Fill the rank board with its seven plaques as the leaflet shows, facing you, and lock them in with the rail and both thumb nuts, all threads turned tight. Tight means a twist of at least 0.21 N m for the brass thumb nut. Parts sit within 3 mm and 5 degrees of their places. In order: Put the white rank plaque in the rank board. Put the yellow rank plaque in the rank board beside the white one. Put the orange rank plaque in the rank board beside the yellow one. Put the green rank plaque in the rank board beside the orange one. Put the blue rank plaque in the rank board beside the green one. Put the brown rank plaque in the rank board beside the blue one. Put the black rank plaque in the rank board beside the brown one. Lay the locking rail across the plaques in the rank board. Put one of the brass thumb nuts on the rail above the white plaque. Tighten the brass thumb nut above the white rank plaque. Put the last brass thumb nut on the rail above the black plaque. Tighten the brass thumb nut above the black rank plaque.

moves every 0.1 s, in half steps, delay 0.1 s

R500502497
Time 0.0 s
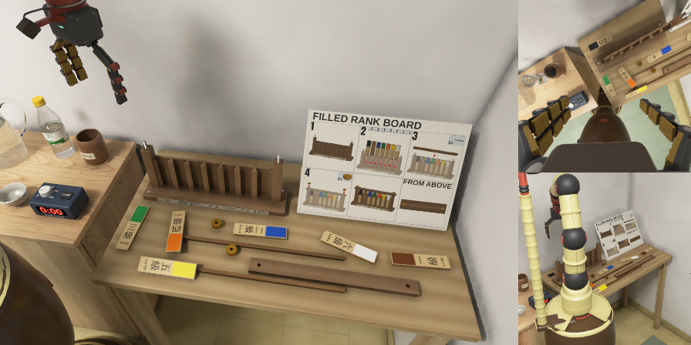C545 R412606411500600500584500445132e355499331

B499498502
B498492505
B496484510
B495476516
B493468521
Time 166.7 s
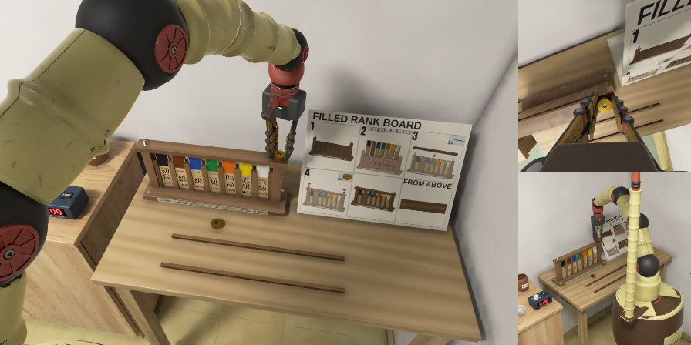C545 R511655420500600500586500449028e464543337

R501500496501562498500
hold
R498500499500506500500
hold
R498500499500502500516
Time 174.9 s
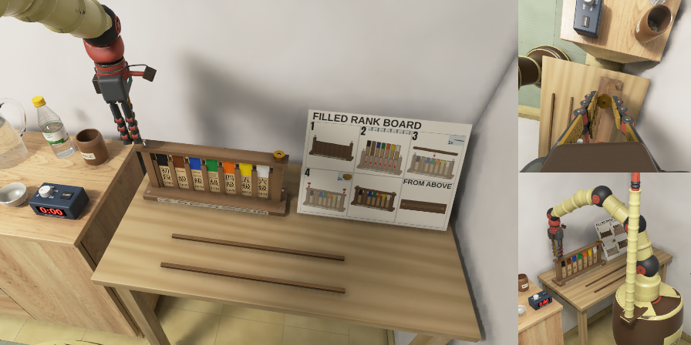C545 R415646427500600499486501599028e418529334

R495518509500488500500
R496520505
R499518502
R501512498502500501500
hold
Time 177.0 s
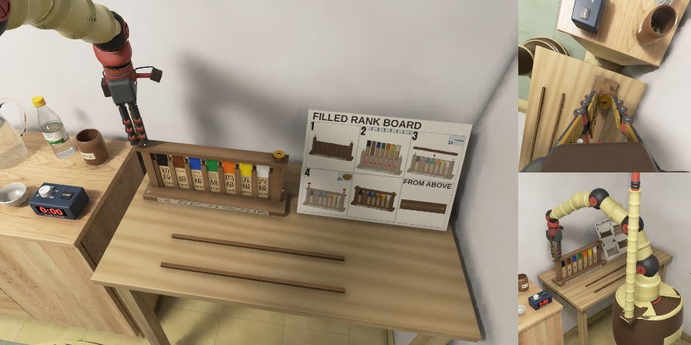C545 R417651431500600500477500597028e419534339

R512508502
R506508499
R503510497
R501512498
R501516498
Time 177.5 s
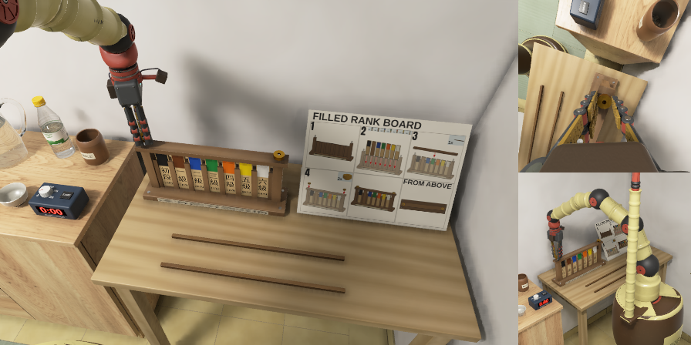C545 R419653432500600500477500597028e420535340

R501510498
hold
hold
R501504498500544500500
R501504498501588498500
R501504498501606498500
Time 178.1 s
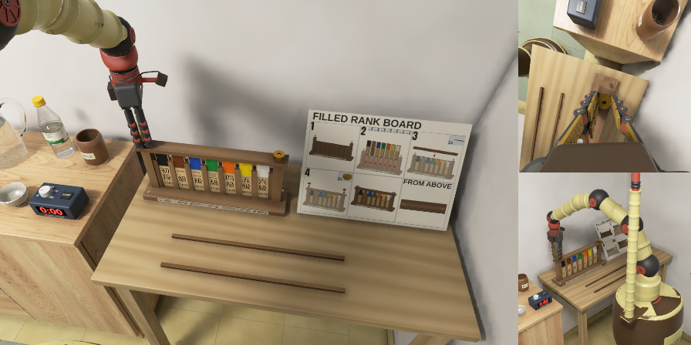C545 R419654432500600499488501599028e420536340

R503504500500608500500
R503504500500610500500
R502504501501610498500
R502504501501608498500
R502504501501608498500
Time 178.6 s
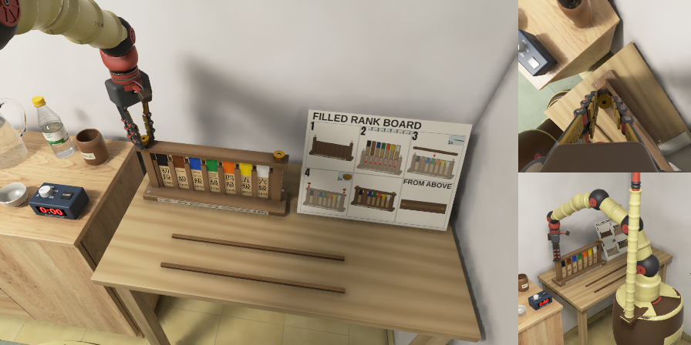C545 R419654431500600499576500565028e420535340

R503504503503610500500
R503504503503610500500
R503504503501610498500
R503504503501608498500
R505504504501608498500
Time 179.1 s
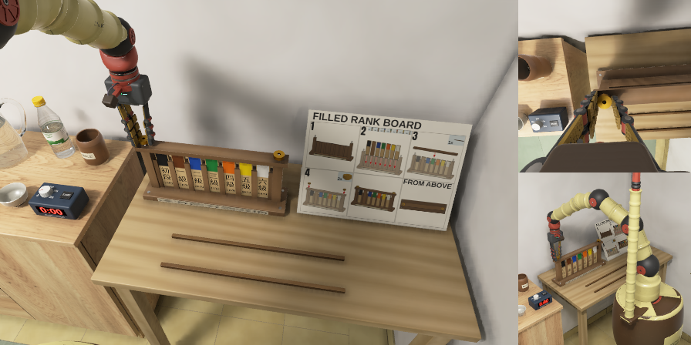C545 R419654431499600499596500473028e420535340

R506504502501610498500
R506504502501610498500
R506504502503610497500
R506504502503608497500
R506504502501608498500
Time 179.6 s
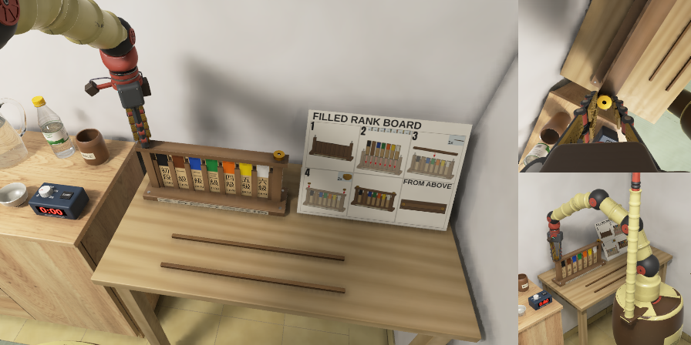C545 R419654431499600500531500405028e420535340

R507504501501610498500
R507502501500610497500
R507502501500610497500
R507502501501608498500
R507502501501608498500
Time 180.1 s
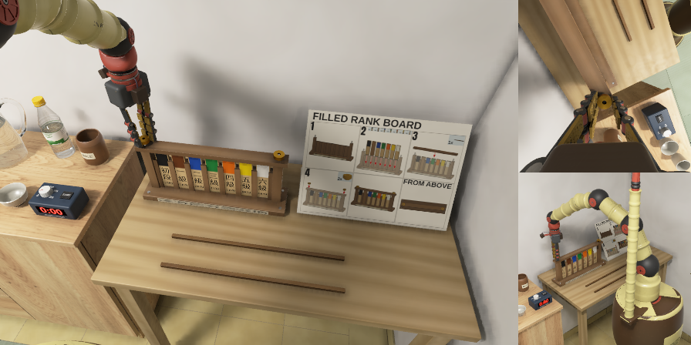C545 R418654432500600500438500421028e420535340

R506502499500602497500
R506502499500566497500
R506502499501526498500
hold
hold
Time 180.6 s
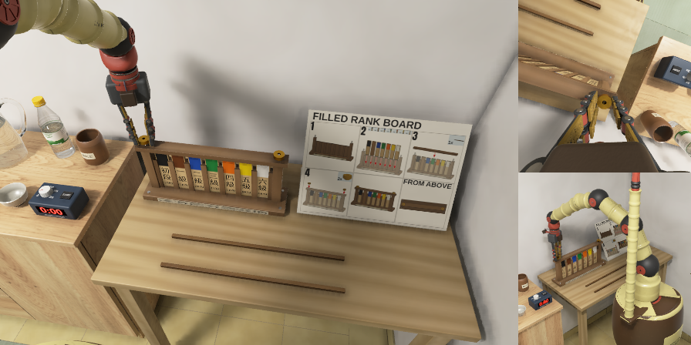C545 R419654432500600500403500478028e420535340

R504502498501500498510
R503500497501492498508
R503500497501454498500
R503500497500412500500
R503500497500390500500
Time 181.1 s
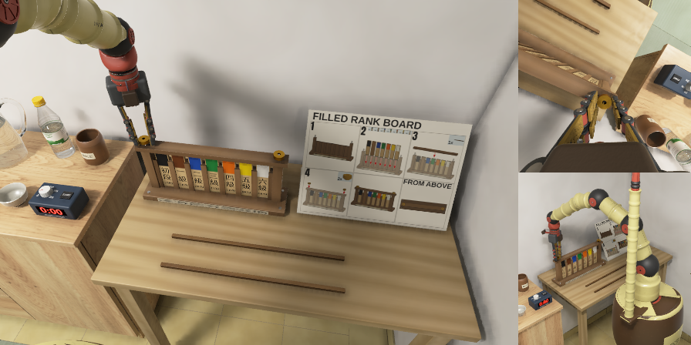C545 R419654432500600500410500457028e420535340

R503500497500384500500
R500500497502384501500
R500500497502386501500
R503500497502386501500
R503500497500386500500
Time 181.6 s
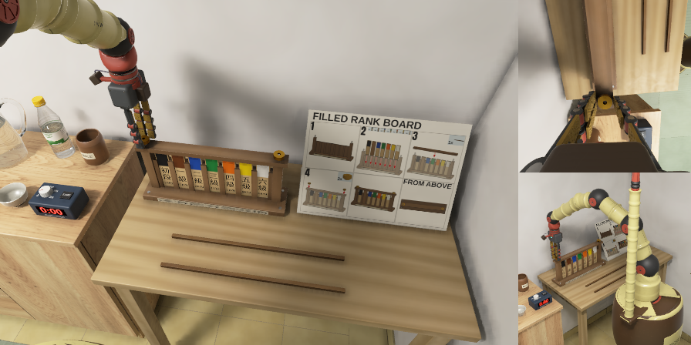C545 R419654432500600500492500400036e420535340

R503500497500386500500
R501500498500386500500
R501500498502386501500
R501502498502386501500
R503502497500384500500
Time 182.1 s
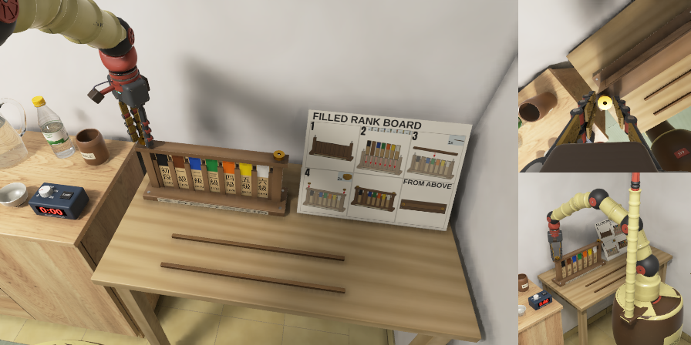C545 R419654432500600500582500443036e420535340

R501500498500384500500
R501500498500386500500
R500500497500386500500
R500502497500386500500
R501500498500386500500
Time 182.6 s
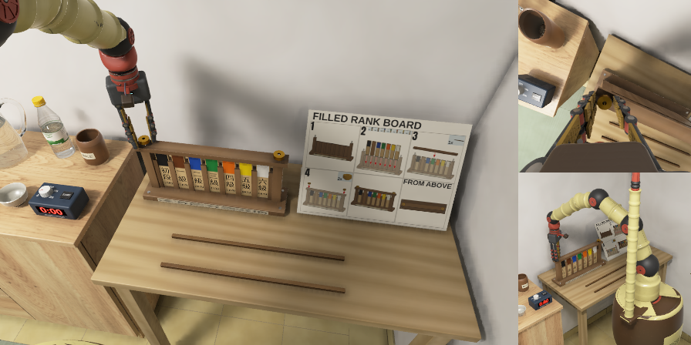C545 R419654432500600500590500543036e420535340

R503500497499386502500
R503500497500386503500
R503502497502386501500
R501500498502386501500
R500500497500384500500
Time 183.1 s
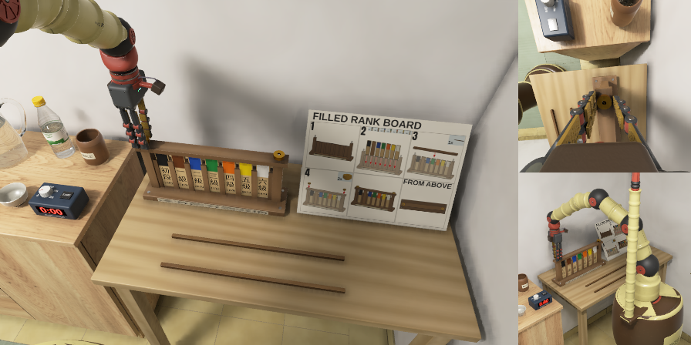C545 R419654432500600500509500600036e420535340

R501500498500384500500
R500502497500386500500
R501500498502386501500
R503500497502386501500
R503500497502394501500
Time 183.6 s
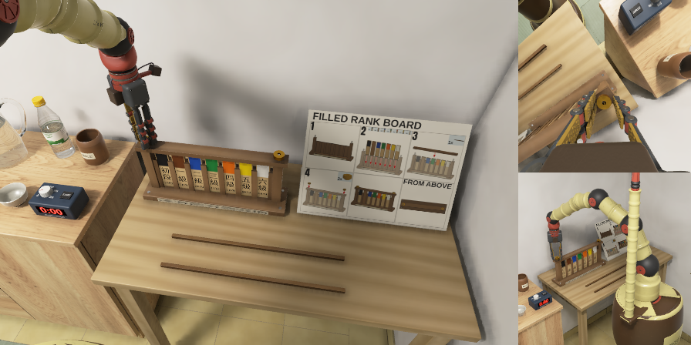C545 R419654432500600500418500557036e420535340

R500502497500432500500
R500502497500474500500
R501500498
R503500497500500500482
hold
hold
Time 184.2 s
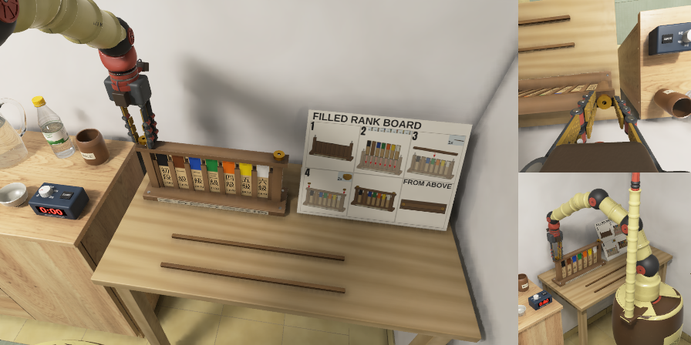C545 R419654432500600500402500520036e420535340

hold
hold
hold
hold
hold
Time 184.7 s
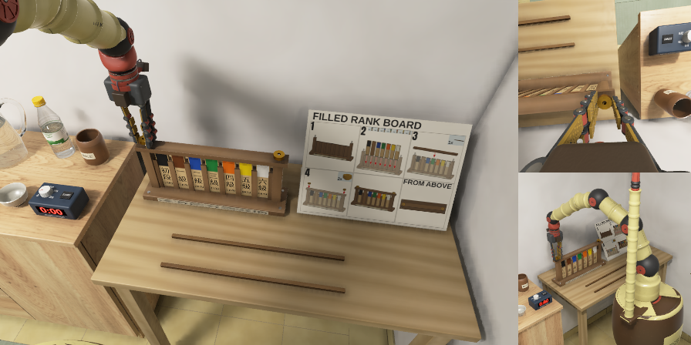C545 R419654432500600500402501520028e420535340

hold
R501500498
R501500498500508500500
R501500498500548500500
R501500498500590500500
R501500498500610500500
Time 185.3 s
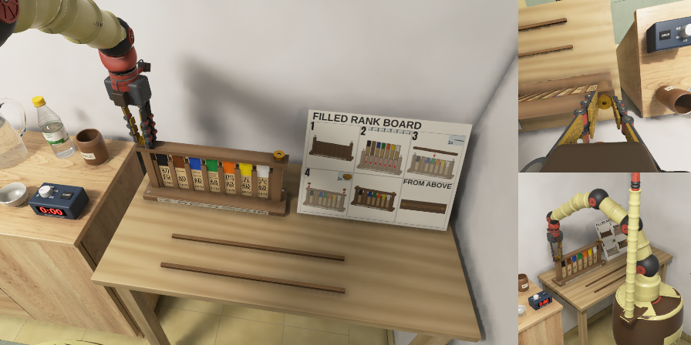C545 R419654432500600500406500533028e420535340

R501500498500614500500
R501500498500614500500
R501500498500614500500
R501500498498614499500
R501500498498614499500
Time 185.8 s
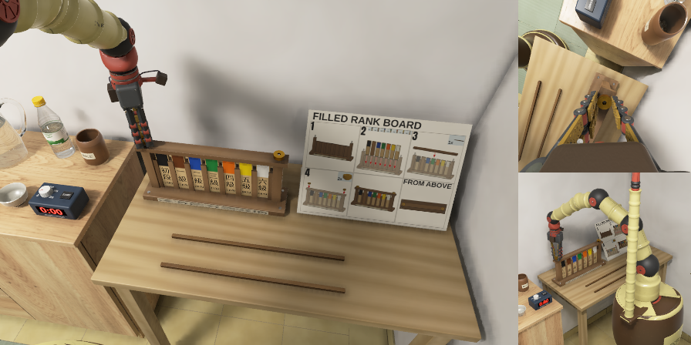C545 R419654432500600500479500598028e420535340

R501500498498614499500
R501500498500616500500
R501500498500616500500
R501500498500614500500
R501500498500614500500
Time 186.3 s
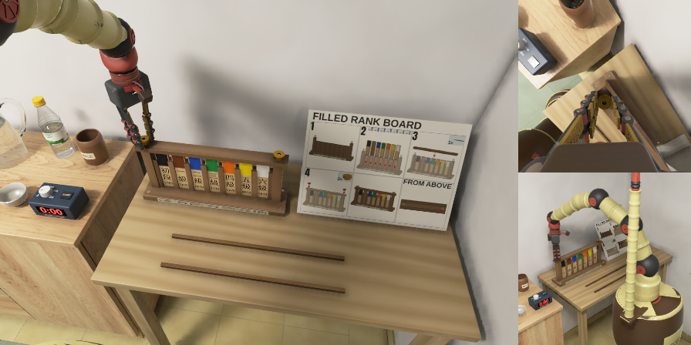C545 R419654432500600500575500567028e420535340

R500500500500614500500
R500500500500616500500
R500500500500616500500
R500500500500614500500
R500500500498614499500
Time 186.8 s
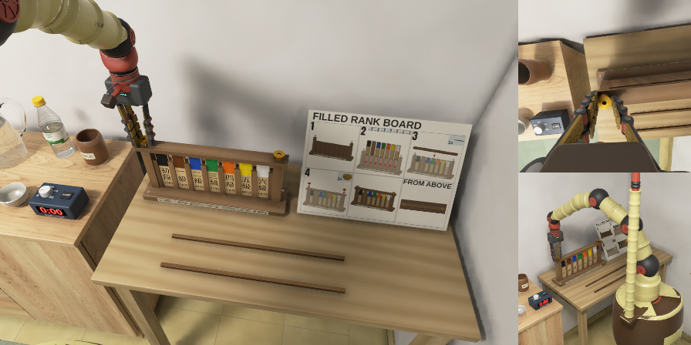C545 R419655432499600500595501469028e420535340

R500500500500614497500
R501500498501614498500
R501500498501614498500
R501500498500616500500
R501500498500616500500
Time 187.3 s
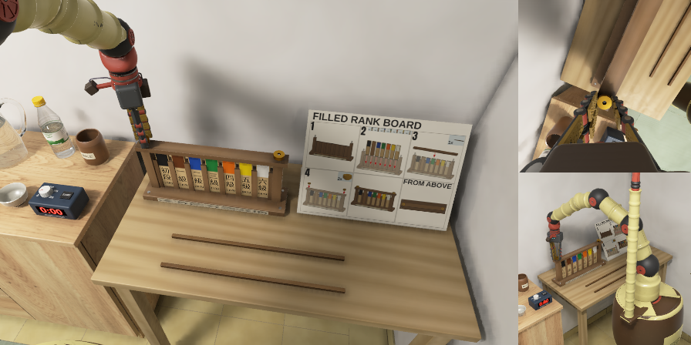C545 R419655432500600500521500402028e420534340

R501500498500614500500
R501500498500614500500
R501500498498614499500
R501500498498616499500
R501500498500608500500
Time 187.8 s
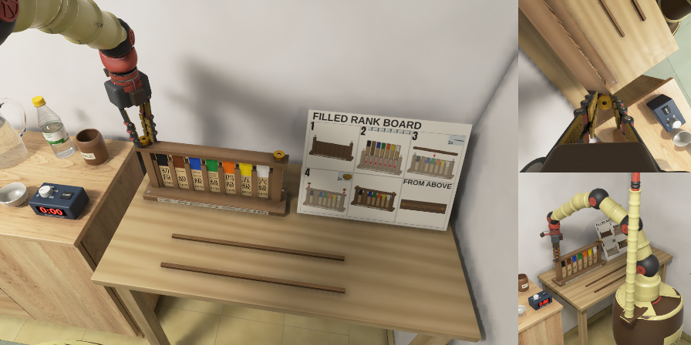C545 R419655432500600500426500433028e420534340

R501500498500568500500
R501500498500526500500
hold
hold
R501500498500500500510
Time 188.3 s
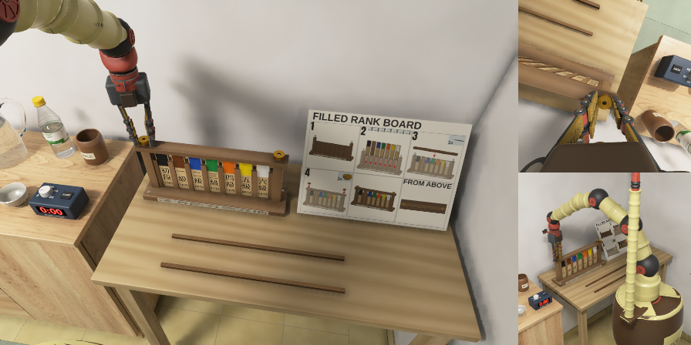C545 R419655432500600500402500478028e420535341

R501500498500500500508e499512494
Re499512494
hold
hold
hold
R501500496500492500500
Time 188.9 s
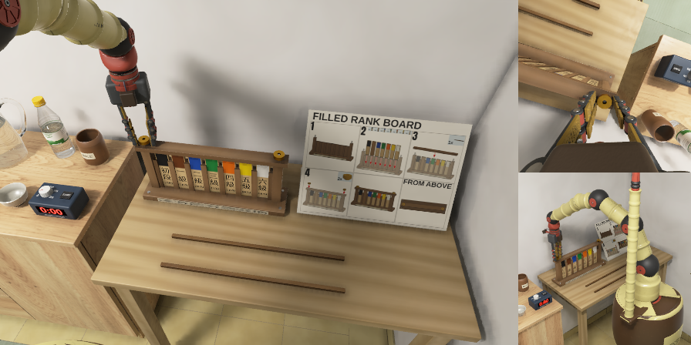C545 R419654432500600500402500478036e420536340

R503500497500454500500
R503500497500410500500
R501502498502390501500
R500502497502386501500
R503500497500386500500
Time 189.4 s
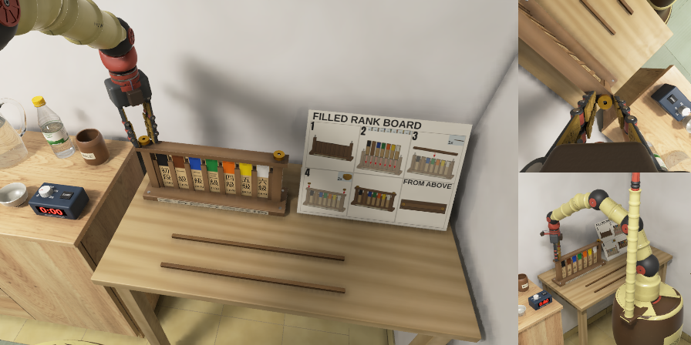C545 R419655432500600500427500432036e420536340

R501498498500386500500
R501500498502386501500
R501502498500384503500
R503500497500384500500
R501500498500386500500
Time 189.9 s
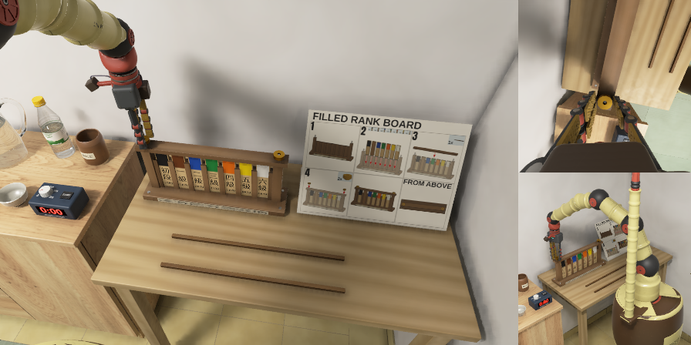C545 R419655432500600500523500403036e420535340

R500500497500386500500
R501500498500386500500
R503500497500386500500
R503500497500386500500
R501502498500386503500
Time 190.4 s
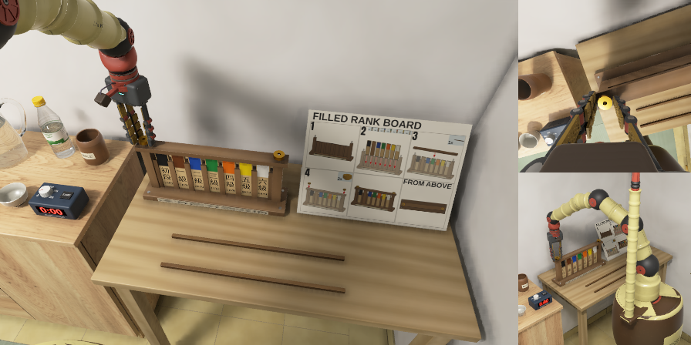C545 R419654432500600500596500471036e420535340

R501500498500384503500
R503502497500384500500
R501500496501386498500
R500500497500386500500
R501500498500386500500
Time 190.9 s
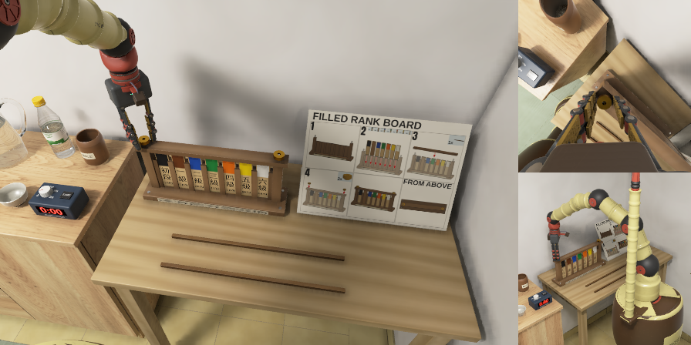C545 R419655432500600500573500568036e420535340

R501502498502386501500
R500502497500386503500
R503500497500386500500
R503500497500384500500
R500500497500384500500
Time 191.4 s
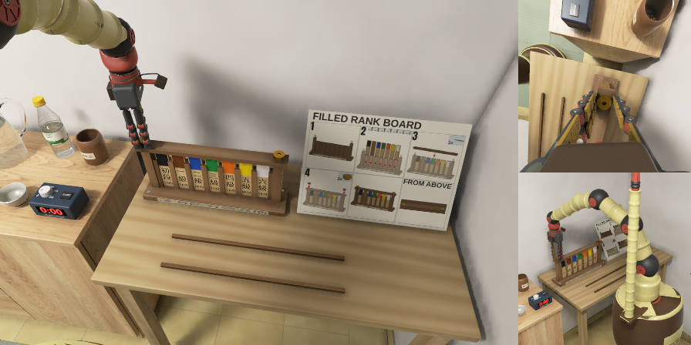C545 R419654432500600500478500598036e420535340

R501500498502386501500
R501502498502386501500
R503502497500394500500
R500500497500432500500
R501500498500474500500
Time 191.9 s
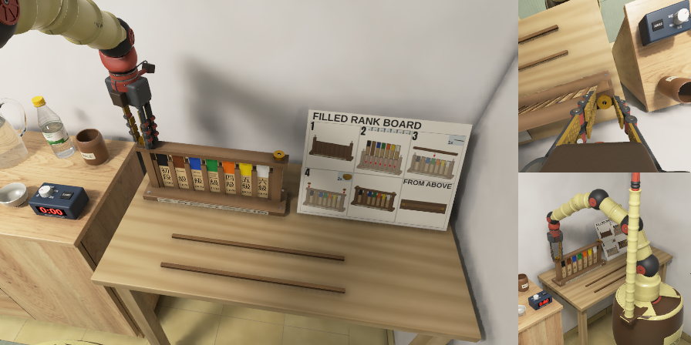C545 R419655432501600500405501531036e420535340

hold
R503500497500500500482
hold
hold
hold
hold
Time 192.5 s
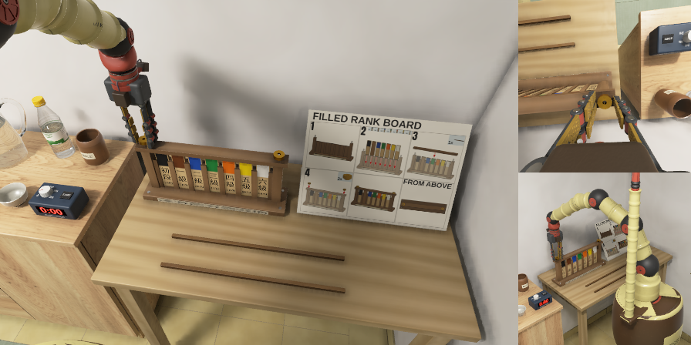C545 R419654432501600500402501520035e420535340

R501502498
hold
hold
hold
hold
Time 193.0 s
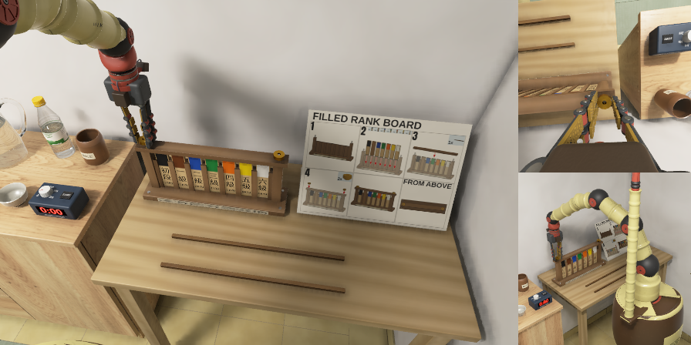C545 R419654432501600500402501520028e420535340

R503502497500508500500
R503502497500548500500
R503502497500590500500
R501502498500610500500
R501502498500614500500
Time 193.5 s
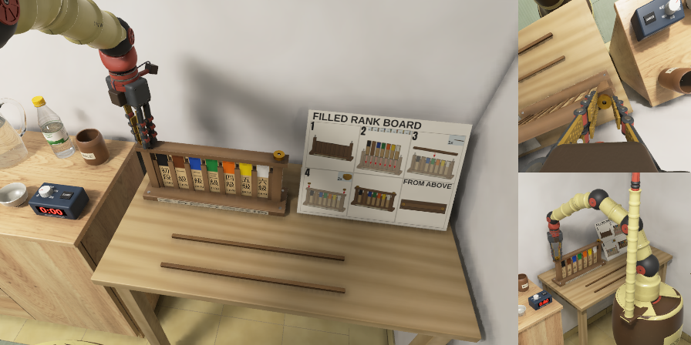C545 R419654432500600500419500559028e420535340

R501502498500614500500
R500502497500614500500
R500502497500614500500
R500502497500614500500
R500502497500614500500
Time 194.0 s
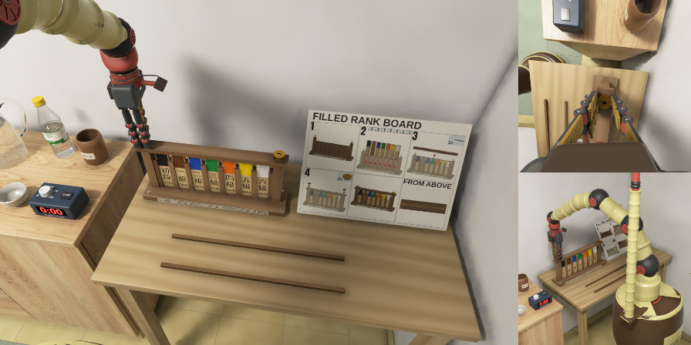C545 R419655432500600500510500599028e420535340

R500502497498614499500
R500502497498616499500
R500502500500616500500
R500502500500614500500
R500502500500614500500
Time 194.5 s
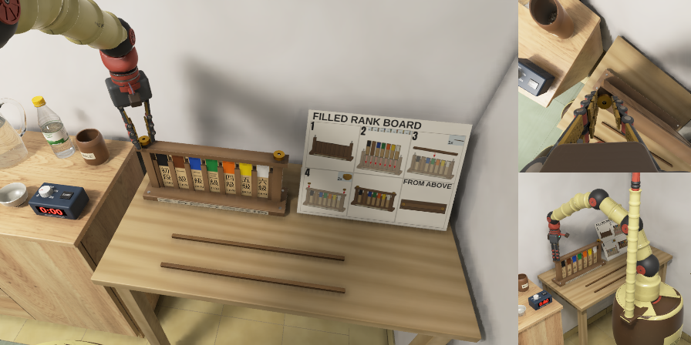C545 R419655432500600500591500541028e420535340

R500502500501614498500
R500502500501614498500
R500502500501614498500
R500502500501616498500
R500502500501616498500
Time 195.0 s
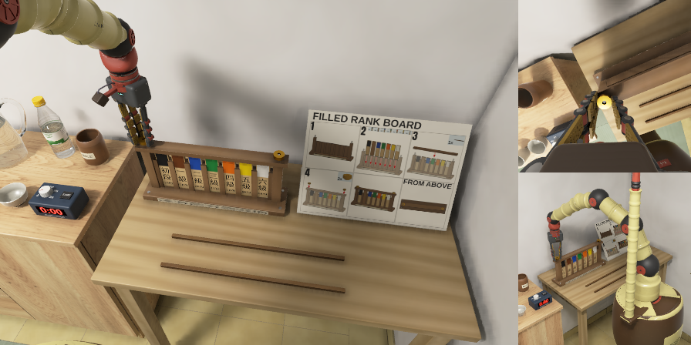C545 R419655431500600500581500442028e420535340

R500502500500614500500
R502502501500614500500
R502502501500614500500
R502502501500614497500
R503502500500614497500
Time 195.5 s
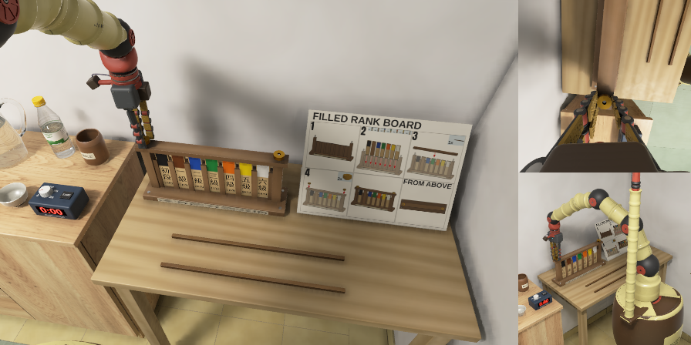C545 R419655432500600500490500400028e420535340

R503502500500616500500
R503502500500616500500
R503502500500614500500
R501502498501606498500
R501502498501568498500
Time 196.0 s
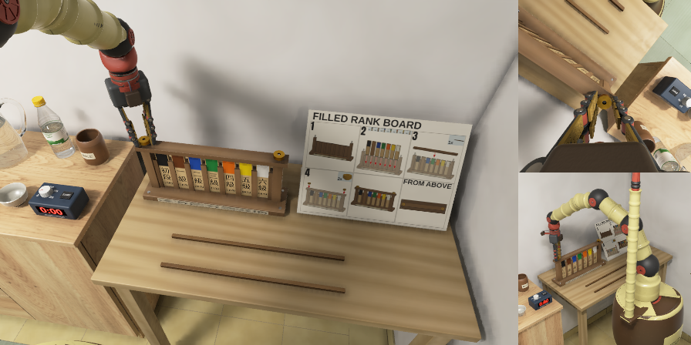C545 R419655432500600500409500458028e420535341

R501502498500526500500
hold
Re501510496
hold
hold
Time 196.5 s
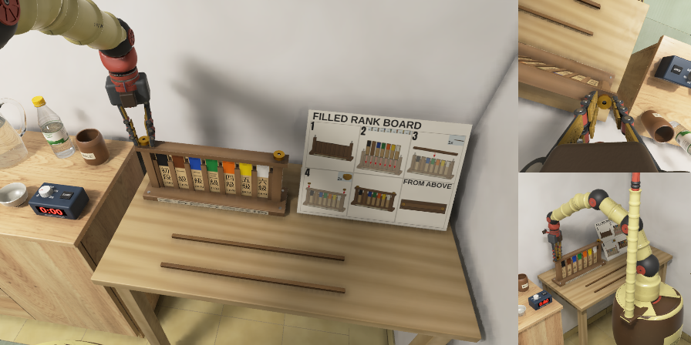C545 R419655432500600500403500478028e420535340

R501502498500500500510
R503502497500500500508
hold
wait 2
R501498498
R501498498500492500500
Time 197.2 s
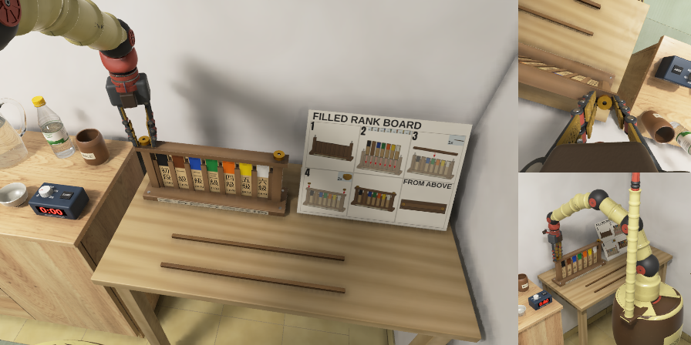C545 R419655432500600500403500478036e420536340

R501500498502454501500
R501500498502412501500
R501500498500390500500
R501500498500384500500
R500502497500384500500
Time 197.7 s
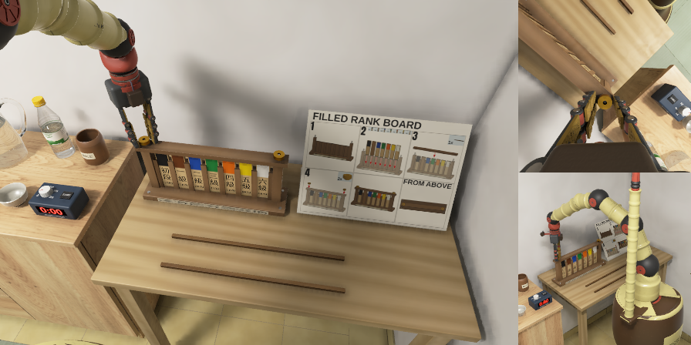C545 R419655432500600500427500431036e420535340

R503500497502386501500
R503500497502386501500
R503500497500386500500
R501500498500386500500
R503500500499386502500
